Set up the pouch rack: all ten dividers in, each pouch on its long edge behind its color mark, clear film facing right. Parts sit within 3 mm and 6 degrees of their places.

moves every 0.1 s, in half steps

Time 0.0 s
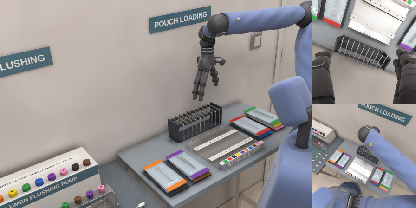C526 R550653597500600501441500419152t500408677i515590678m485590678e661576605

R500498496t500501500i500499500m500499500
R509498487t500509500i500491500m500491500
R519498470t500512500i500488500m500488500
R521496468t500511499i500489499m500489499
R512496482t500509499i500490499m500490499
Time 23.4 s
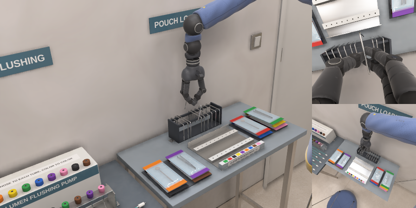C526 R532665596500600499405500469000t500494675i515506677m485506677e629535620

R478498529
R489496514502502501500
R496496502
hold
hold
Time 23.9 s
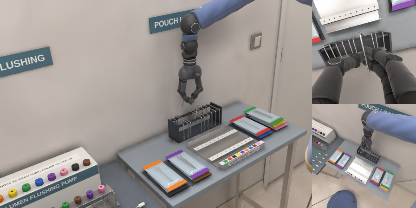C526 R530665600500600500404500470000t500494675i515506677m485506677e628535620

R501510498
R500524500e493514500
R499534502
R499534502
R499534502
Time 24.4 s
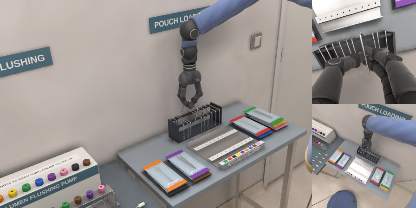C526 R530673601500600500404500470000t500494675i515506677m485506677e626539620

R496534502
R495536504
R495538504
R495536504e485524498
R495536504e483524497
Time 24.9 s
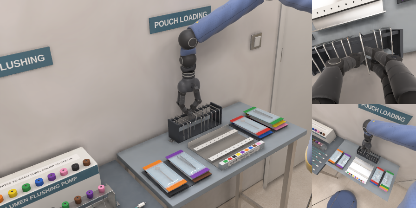C526 R528683603500600500405500470000t500494675i515506677m485506677e623545620

R495532504e489520498
R499526502m500496499e489524498
R500512500t500500499i500500499m500500499
Rt500493501i500506501m500507502
Rt500488502i500511502m500512502
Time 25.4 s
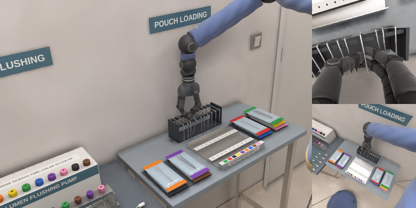C526 R528688603500600500405500470000t500491675i515509677m485506675e621548620

Rt500488502m500513503
Ri500507501m500515503
Rt500497500m500517504
Rm500518505
R494498499500498500500m500520506
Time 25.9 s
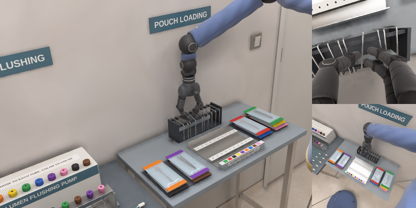C526 R528688603500600500404500470010t500481677i515518678m485509674e622548620

R494498499500488500500m500521507
R495498497500478500500m500522507
R497498498500474500500m500521506
R498498496500474500500m500518505
R498496496500472500500m500513503
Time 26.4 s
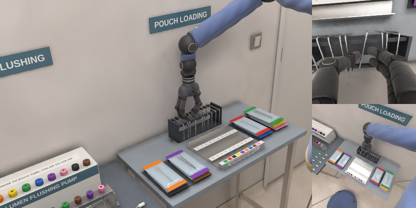C526 R528688603500600500412500452019t500481676i515518678m485527681e621547620

R499496495500474500500m500508502e495490497
R501496494500484500500m500502500
R501494494m500497499
Rm500490498
Rm500488497
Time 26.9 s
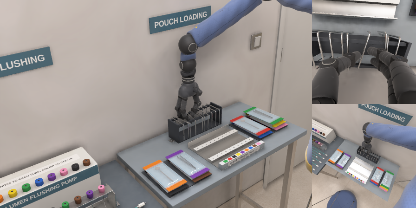C526 R528688602500600500417500444019t500481676i515518678m485526680e620545619

Rm500490498
Rm500494498
R500498496500504500500
R504498493500516500500
R507498492500526500500m500499500
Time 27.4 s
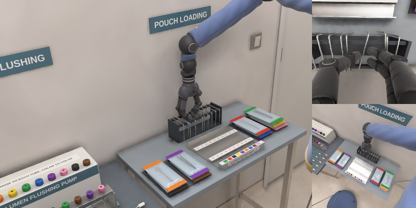C526 R528688602500600500413500450015t500481676i515518678m485518678e621546619

R507498492500530500500
R505498491500526500500
R503498495500516500500
hold
hold
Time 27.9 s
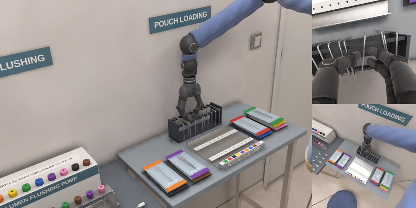C526 R529688601500600499407499464014t500481676i515518678m485518678e623548620

Rt500505500i500494500m500495500
hold
Rt500505500i500494500m500495500
Rt500505500i500494500m500495500
Rt500505500i500494500m500495500
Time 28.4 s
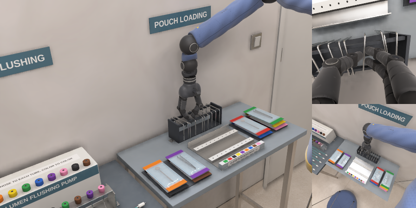C526 R529688601500600499407499464002t500487677i515511679m485512678e623548620

Rt500505500m500495500
Rt500502499i500498499m500498499
Rt500505497i500496497m500496498
Rt500508495i500493496m500494496
Rt500509496
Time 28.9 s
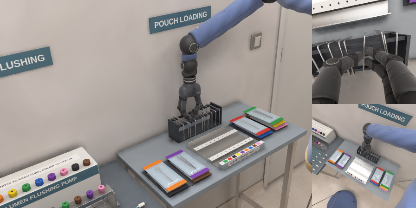C526 R529688601500600499407499464000t500488676i515509678m485510678e623548620

Rm500494497
Rm500494498
Ri500493497
hold
hold
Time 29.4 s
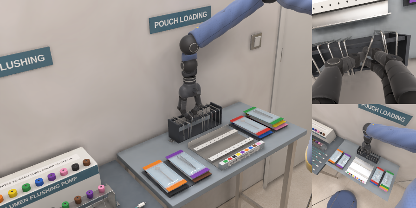C526 R529688601500600499407499464000t500493674i515506677m485507676e623548620

Rm500497499
Ri500496499
hold
hold
Rt500504498
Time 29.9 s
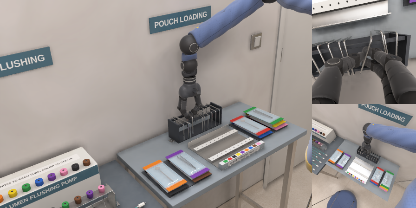C526 R529688601500600499407499464000t500493674i515505677m485506676e623548620

hold
Ri500496498
hold
hold
hold
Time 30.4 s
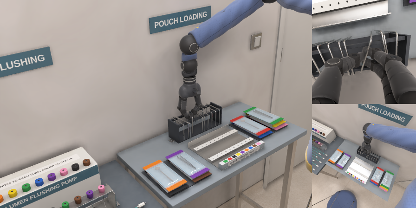C526 R529688601500600499407499464000t500493674i515505677m485506676e623548620

hold
hold
R502496497500490500500
R501496498500478500500e493490496
R501494498500474500500
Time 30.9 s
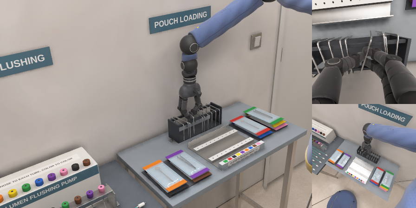C526 R529688601499600499410499457000t500493674i515505677m485506676e622547620

R501494498501474498500
R498494499500474500500
R498496499500476500500
R501496498502486501500t500500499i500500499m500501500
Rt500493501i500507501m500507501
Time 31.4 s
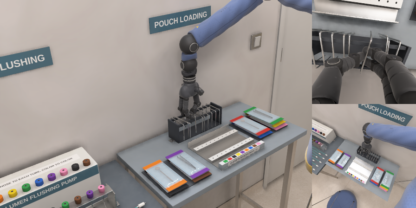C526 R529688602500600500421500439000t500492674i515506676m485507676e621545619

Rt500489502i500512501m500511501
Rt500489502m500510501
Ri500507501m500506501
hold
hold
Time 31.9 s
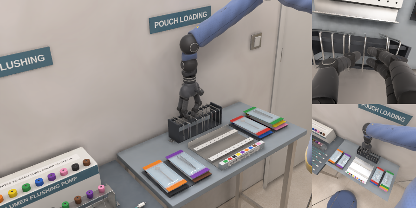C526 R529688602500600500420500439014t500481676i515517678m485517678e621545619

hold
hold
R498498499500502500500
R498498503500506500500
R498498503500506500500
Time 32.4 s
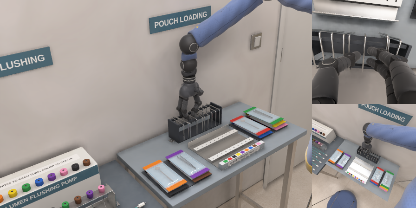C526 R529688602500600500419500442014t500481676i515517678m485517678e621545619

R498496503500506500500
hold
R499496497500502500500
hold
Rt500504500i500495500m500495500
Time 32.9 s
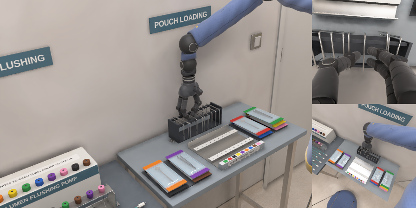C526 R528688603500600500418500443014t500481676i515517678m485517678e621545619

hold
Rt500504500i500495500
Rt500504500i500495500m500495500
Rt500504500i500495500m500495500
Rt500504500i500495500m500495500
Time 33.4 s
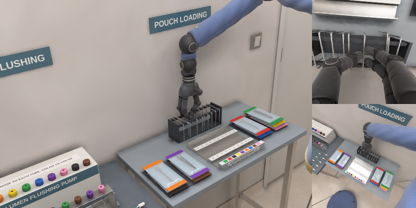C526 R528688603500600500418500443002t500486677i515510679m485511678e621545619

Rt500501499i500499499m500499499
Rt500504498i500497498m500497498
Rt500507496i500495497m500495497
Rt500508496i500494497
Rt500508497m500495498
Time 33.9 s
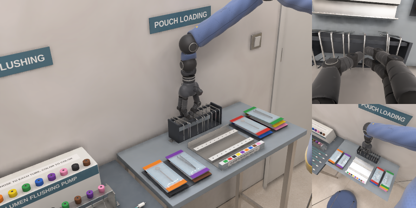C526 R528688603500600500418500443000t500487676i515509678m485510678e621545619

Ri500494498
Rm500494498
hold
hold
R501478498
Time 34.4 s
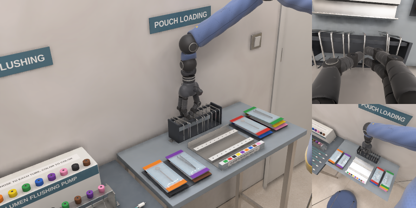C526 R528688603500600500418500443000t500488676i515510678m485510678e621545619

R501454498
R499426497e508462498
R500406496e514446496
R499394490e515442495
R498402480e513450494
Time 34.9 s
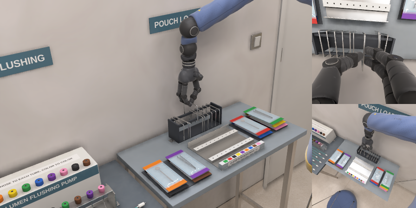C526 R528666602499600500418499443000t500488676i515510678m485510678e626534619

R495436446
R493476410
R491500390
R494508389e454508484
R507518390e460508485
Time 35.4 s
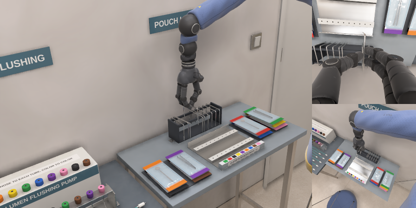C526 R526663578500600500418500443000t500488676i515510678m485510678e619530616

R523528398
R540540410
R552548419
R556554426e491540504
R551552433e489538503
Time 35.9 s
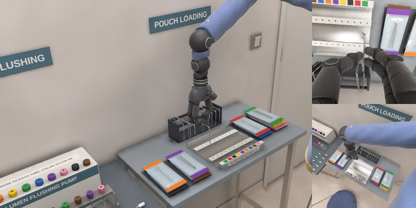C526 R538675557500600500418500443000t500488676i515510678m485510678e614537615

R541544447e488534500
R530536462
R518532478
R511526490
R505514496
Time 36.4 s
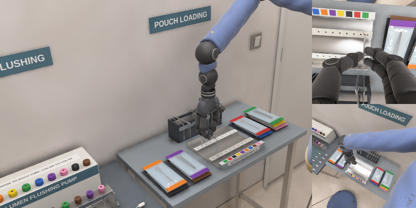C526 R543685550500600500418500443000t500488676i515510678m485510678e611544615

R501502498
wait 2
R498498496
R493498496
R491498495
R489496496
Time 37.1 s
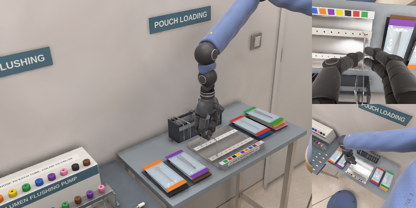C526 R542685550500600499418499443000t500488676i515510678m485510678e610545615

R489496496
R489498496500502500500
R490498494
R490498494
R493500496501500503500
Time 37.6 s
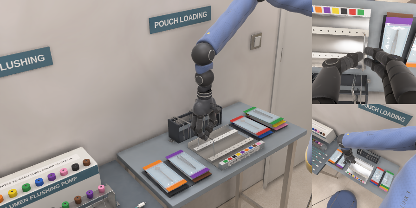C526 R539685549500600499417499444000t500488676i515510678m485510678e608545614

R498504496
R499506497
R499508497
R500506496
R502502497
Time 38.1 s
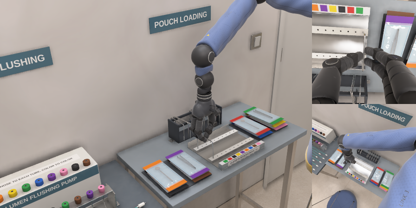C526 R539687549499600499417499444000t500488676i515510678m485510678e608547614

hold
hold
hold
R499502497
R501508498
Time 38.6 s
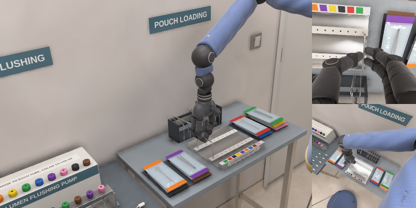C526 R539688549499600499417499444000t500488676i515510678m485510678e608547614

R503510499
R503506499t500505498i500495498m500496498e502504501
R501502498t500502499i500498499m500499499
Rt500499500i500501500m500501500
R502498497t500498500i500502500m500502500
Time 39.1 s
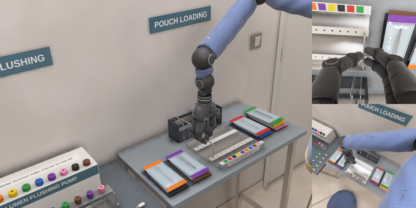C526 R539689550499600499417499444002t500486676i515511678m485511678e608548614

Rt500498500i500502500m500502500
Ri500502500
R499496497i500502500m500502500
R496490495i500503500
R491482492i500502500m500502500
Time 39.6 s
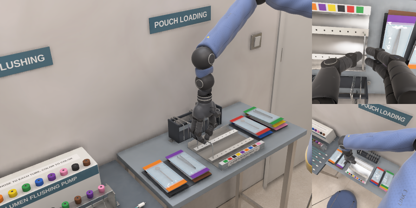C526 R539688549499600499417499444006t500485676i515514678m485513678e608548614

R491470495
R491460507
R484468542500496500500e520476505
R474482575501492498500
R463492597501492498500
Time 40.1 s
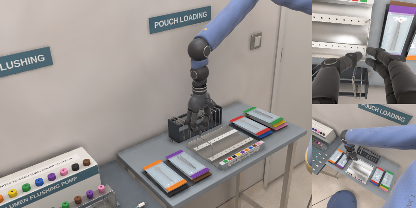C526 R534682560499600500419499441007t500485676i515514678m485514678e611542615

R460496602500492500500e523500512
R460496602500490500500e517496507
R461496600500490500500e508494502
R463496597503492499500
R467494587503492499500
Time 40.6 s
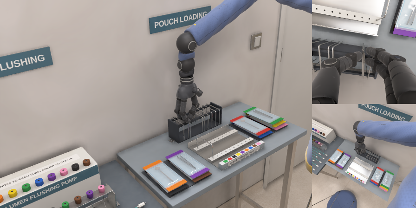C526 R524682587500600499424500435007t500485676i515514678m485514678e614541616

R476496565502494501500
R484496542502496501500
R493496519
hold
hold
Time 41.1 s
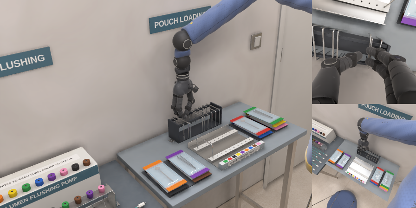C526 R521681596500600499426500433007t500485676i515514678m485514678e614541616

R502502497
R502508497502502501500
R502510497
R502508497
R502504497
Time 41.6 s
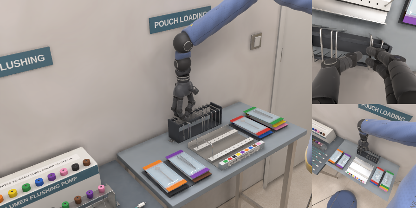C526 R521684596500600500425500434007t500485676i515514678m485514678e614543616

R502502497
hold
R499502497
Rm500501501
hold
Ri500502501
Ri500503501
hold
R502498497m500503502
hold
R505498499500504500500i500503501
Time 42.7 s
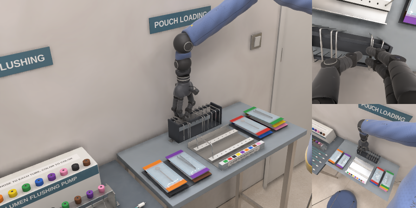C526 R522684596500600500425500434007t500485676i515514678m485514678e614543616

R508500502500508500500m500503501e503500502
R510500503500508500500i500502501m500503501e503502502
R508498502500508500500
R508498502500508500500m500501500
R510498503501508498500m500499499
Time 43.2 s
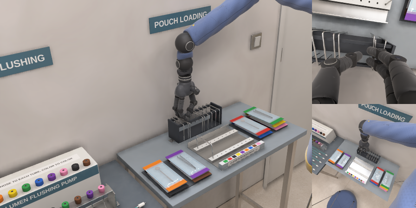C526 R524684597499600500421499439009t500485676i515516679m485516679e616543617

R510496503501510498500i500499500
R508496502500508500500i500498499
R504492500500506500500
R502490497500502500500m500499500
R493488491
